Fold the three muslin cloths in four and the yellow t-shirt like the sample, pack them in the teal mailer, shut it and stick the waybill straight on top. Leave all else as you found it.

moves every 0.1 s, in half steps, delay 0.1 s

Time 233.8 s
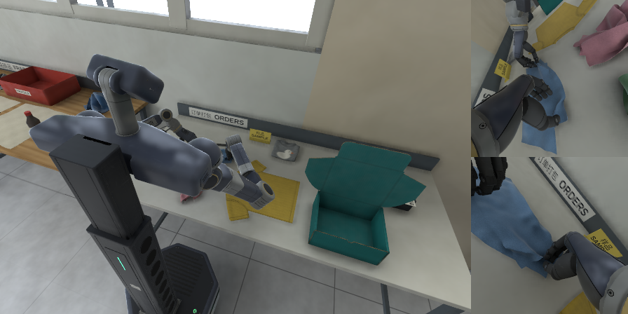C541 R499726506500600502496498600001t516539623i521554624m504557624r487552621l472554609e532688407 L443720512503600500403503524048t515485624i521422625m504422625r488421622l472419609e356685478

L500510492500522500500
L501508494500516500500
L499510496
L499514496
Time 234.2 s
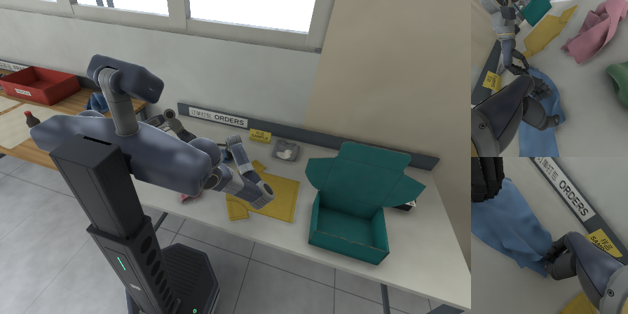C541 R499726506500600502496498600001t516539623i521554624m504557624r487552621l472554609e532688407 L443722511503600499409503541048t515485624i521422625m504422625r488421622l472419609e359684480

L500516498
L500514498
L500508498
hold
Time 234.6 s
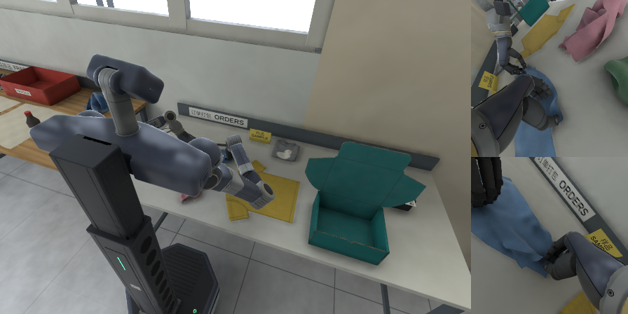C541 R499726506500600502496498600001t516539623i521554624m504557624r487552621l472554609e532688407 L443725511503600499409503541048t515485624i521422625m504422625r488421622l472419609e359685479

hold
L500504498500500500500t500491500i500508500m500508500r500508500l501508500
Lt500488500i500512500m500512500r500512500l501511500
Lt500488500i500512500m500512500r500512500l500511500
L500504498t501490500i500505500m500505500r500505500
